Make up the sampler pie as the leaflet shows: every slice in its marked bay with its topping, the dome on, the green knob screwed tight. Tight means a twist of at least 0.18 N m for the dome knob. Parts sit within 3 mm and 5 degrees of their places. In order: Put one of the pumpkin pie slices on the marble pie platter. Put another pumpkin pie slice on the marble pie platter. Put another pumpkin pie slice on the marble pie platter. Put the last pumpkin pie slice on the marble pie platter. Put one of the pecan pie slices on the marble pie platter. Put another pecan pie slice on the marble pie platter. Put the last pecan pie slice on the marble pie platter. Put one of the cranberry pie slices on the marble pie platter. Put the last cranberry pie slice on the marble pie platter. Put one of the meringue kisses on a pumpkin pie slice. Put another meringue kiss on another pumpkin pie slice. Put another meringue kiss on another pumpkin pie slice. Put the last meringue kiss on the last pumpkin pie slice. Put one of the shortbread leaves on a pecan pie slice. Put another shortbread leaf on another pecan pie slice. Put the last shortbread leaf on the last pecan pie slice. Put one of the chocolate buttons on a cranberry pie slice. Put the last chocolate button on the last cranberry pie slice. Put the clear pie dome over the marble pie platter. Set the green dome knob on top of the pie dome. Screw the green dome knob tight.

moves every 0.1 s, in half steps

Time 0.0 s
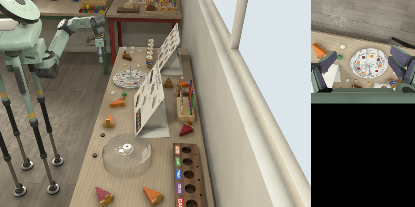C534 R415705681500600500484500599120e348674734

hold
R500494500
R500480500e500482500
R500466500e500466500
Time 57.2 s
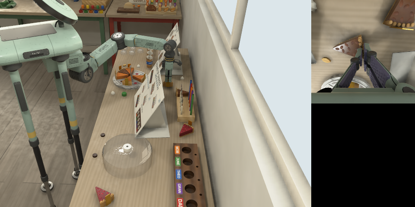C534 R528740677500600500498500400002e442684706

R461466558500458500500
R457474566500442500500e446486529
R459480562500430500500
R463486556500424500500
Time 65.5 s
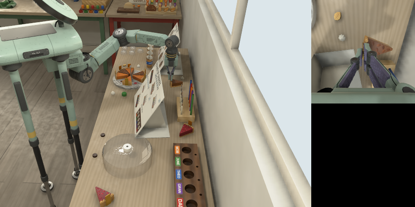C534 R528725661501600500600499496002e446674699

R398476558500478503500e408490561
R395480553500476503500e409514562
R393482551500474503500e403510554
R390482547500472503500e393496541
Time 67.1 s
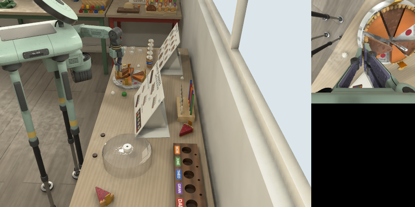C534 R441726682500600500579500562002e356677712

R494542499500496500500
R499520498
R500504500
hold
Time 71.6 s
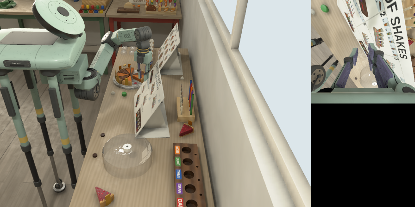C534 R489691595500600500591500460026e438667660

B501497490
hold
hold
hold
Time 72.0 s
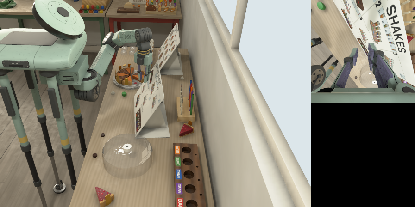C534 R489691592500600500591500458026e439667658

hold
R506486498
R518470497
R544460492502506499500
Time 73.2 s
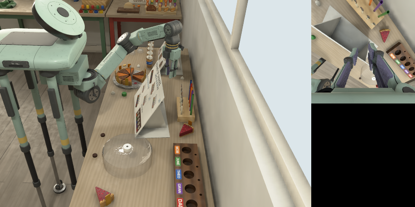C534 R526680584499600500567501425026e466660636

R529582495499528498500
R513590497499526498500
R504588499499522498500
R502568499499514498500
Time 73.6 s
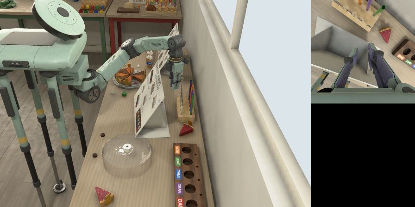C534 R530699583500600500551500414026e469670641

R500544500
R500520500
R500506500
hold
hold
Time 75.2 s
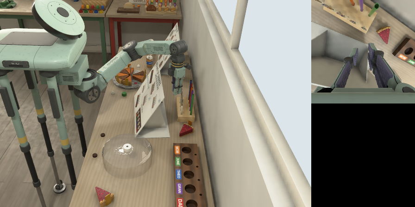C534 R535703580500600499543500410026e472672639

R546522462502544499500
R542524466502562499500
R537522469500572500500
R534524472499572498500e527512472
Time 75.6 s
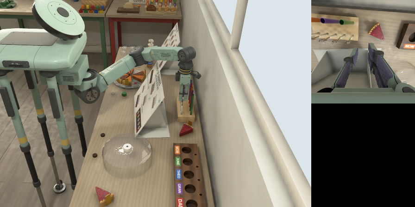C534 R544708573499600500498500400026e481677631

R532526473499572498500e519502475
R532524473499572498500
R534530469499570498500
R535538470499564498500
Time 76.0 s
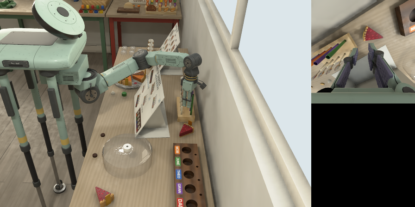C534 R551715566499600500446499416026e486679624

R524536479502540499500
R514530489502518499500
R505516496499506498500
R500506500
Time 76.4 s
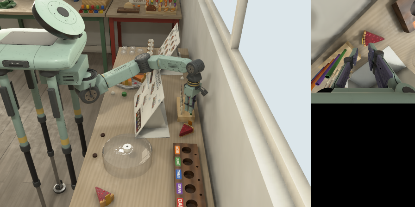C534 R554720564500600500435500424026e489683621

R500500500
hold
hold
Re492474499
Re483452498
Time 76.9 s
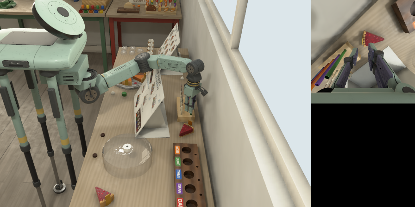C534 R554720564500600500435500424026e488681622

Re478442494
Re477440490
Re479442486
Re479444483
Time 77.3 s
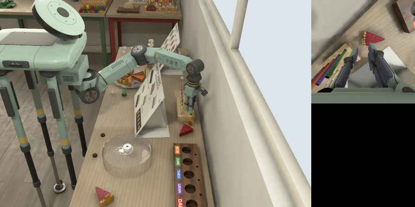C534 R554720564500600500435500424026e483668619

Re483460485
hold
hold
hold
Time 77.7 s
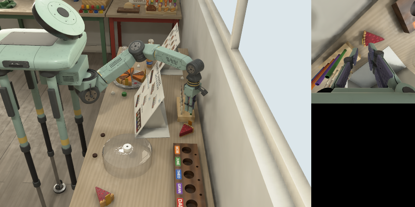C534 R554720564500600500435500424026e481663618

R500514500e506514508
R500528500e512532516
R500544500e517550522
R500552500e520560523
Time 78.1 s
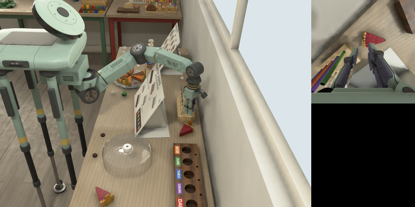C534 R554725564500600500435500424026e484669620

R500544500e516552518
R498528501e509532511
R498514501e504514505
R500504500e503504500
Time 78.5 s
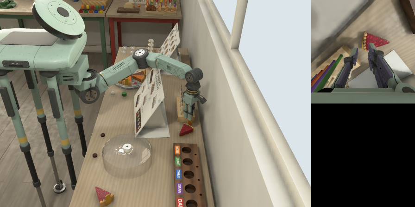C534 R554732564500600500435500424026e486677623

hold
hold
hold
Re494478492
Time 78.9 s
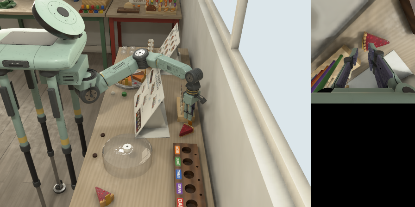C534 R554732564500600500435500424026e486677623

Re486454485
Re485446481
Re484450479
Re485452477
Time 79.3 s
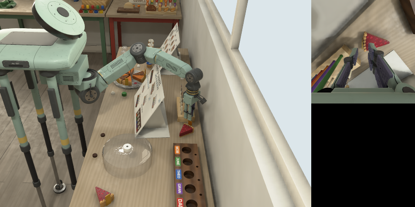C534 R554733564500600500435500424026e483667619

hold
hold
hold
R504512499e507514502
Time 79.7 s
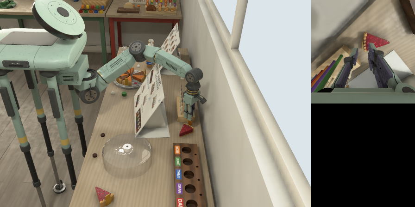C534 R554733564500600500435500424026e482664618

R508524497e515530506
R506530498e519540511
R503528498e515540513
R502530499e514542515
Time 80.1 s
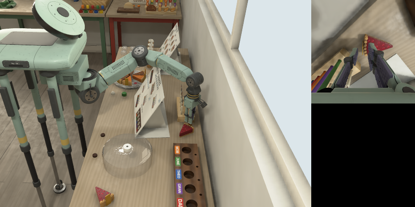C534 R555738563500600500435500424026e485671620

R500528500e513540513
R500520500e507526510
R500510500
R500504500500498500500
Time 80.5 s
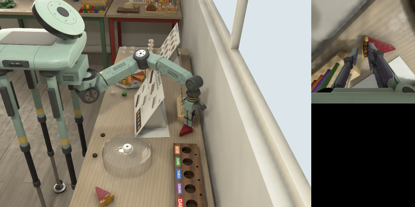C534 R555743563500600500435500424026e487677622

hold
hold
R500500500500500500474
hold
hold
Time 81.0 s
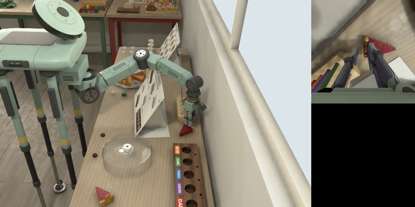C534 R555743563500600500436500423022e487677622

hold
hold
hold
hold
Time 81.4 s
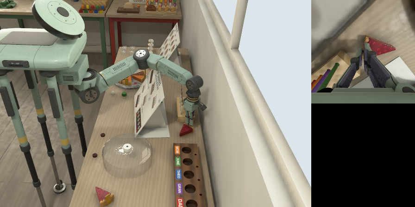C534 R555743563500600500436500423002e487677622

hold
hold
hold
R500480500e501506502
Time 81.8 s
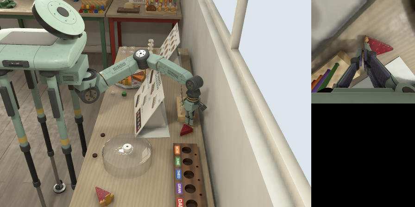C534 R555742563500600500436500423002e487677622

R500454500500502500500e501506502
R500424503500508500500e496486495
R498396504500514500500
R494384509500520500500
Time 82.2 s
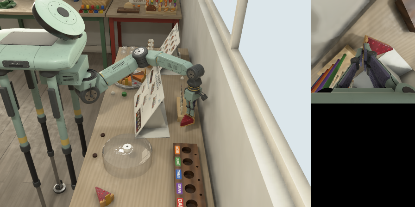C534 R555724564500600500430500429002e485674621

R489382516500526500500
R483388531501528502500
R478406547501528502500
R478432573500532500500
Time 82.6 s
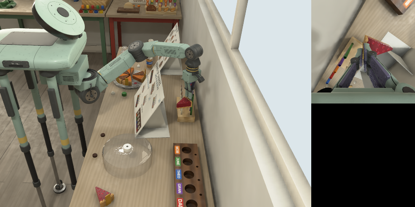C534 R551701573500600500416500446002e481665621

R477454595500534500500
R482476612501536502500
R487490618501540502500
R491500623500542503500
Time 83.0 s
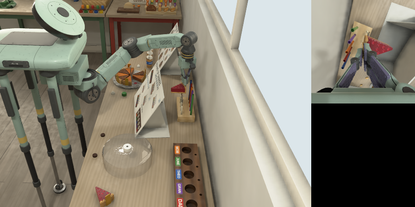C534 R547696598500600500404500473002e472665634

R489506624500544500500
R482510622500546500500
R472510622501546502500e452510549
R463512616501546502500e444506548
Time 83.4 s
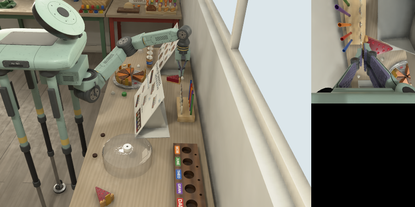C534 R542698625500600500400500507002e462669646

R452514612500546500500
R439516605500546500500
R428518600501546502500
R421518591501544502500
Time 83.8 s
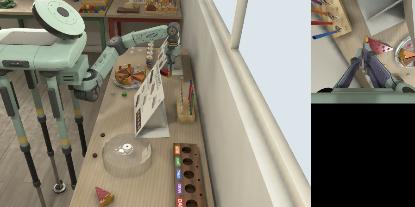C534 R530702645501600500407501537002e447673657

R412522585501544502500e407518543
R407526579501542502500e401514535
R405530573498540501500e395504525
R403538564498538501500e393510519
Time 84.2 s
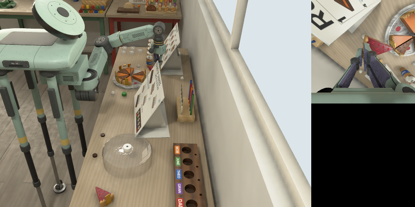C534 R507709665501600500426501568002e424676666

R400544557500536503500e394522516
R400554544501532502500e392516507
R402562533501530502500e394520500
R407568523500526503500e403536499
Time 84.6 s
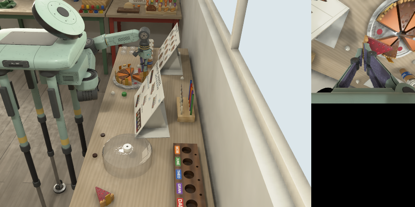C534 R485721673501600501445500584002e400681667

R421564518498520501500
R446554511498512501500
R469538506
R487518503
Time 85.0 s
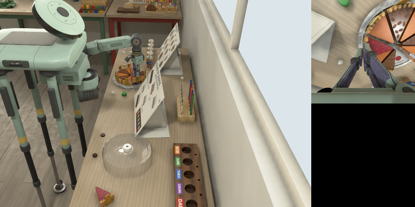C534 R475732676500600500452501587002e387689667

R497504500
hold
hold
R501514502
R501526502
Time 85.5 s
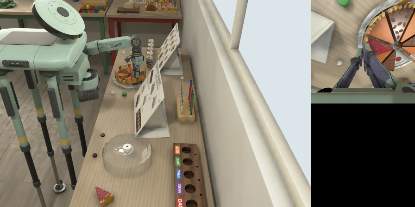C534 R475733676500600500451500587002e387690667

R501528502
R500520500
R499512498
R500506500502502499510
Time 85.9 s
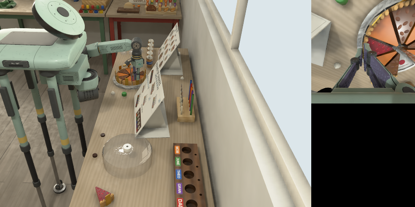C534 R475738676500600500451500587002e386693667

hold
R500500500500500500500
R500500500
hold
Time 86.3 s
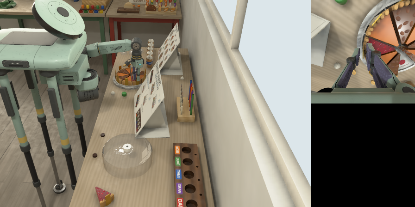C534 R475738676500600500452500588016e386693667

hold
R499480496
R500456487500500500505
R503440455
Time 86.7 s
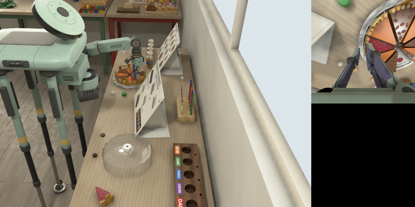C534 R475734674501600500452500588016e386690667

R506434422500498500510
R509438400
R510444389498498501500e523448490
R512450385498496501500
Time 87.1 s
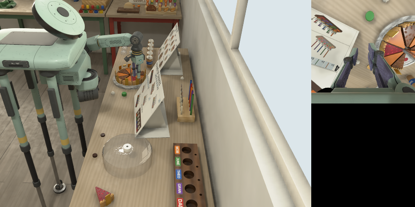C534 R477719651500600501450499587026e389680665

R516454382
R519458380498498501500
R522460380498496501500e570472499
R520460379497496500500e590494506
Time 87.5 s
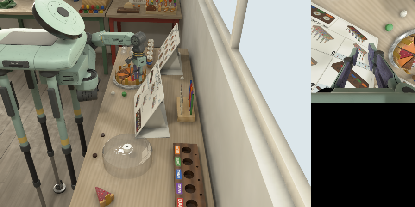C534 R481709624500600501448499585026e401671663

R519460380497496500500e605502505
R518460378497496500500e615496495
R519462377498496501500e622490482
R515466375498496501500e620482469
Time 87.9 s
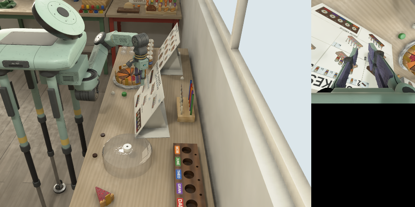C534 R485701601500600501446499584026e426669662

R511472376497496500500e599466455
R503480372497496500500e591460445
R497490371497494500500e598474440
R494500374e607490433
